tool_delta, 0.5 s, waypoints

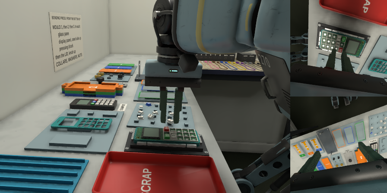R 131 -71 914, 0 100 0, -15 0 -99, 110. L 58 194 464, 0 100 0, -100 0 4, 17. Base. Camera 250, 1 31 95, 100 -2 0

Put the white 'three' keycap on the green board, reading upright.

R500500500 L352560503500499485500 B500500500
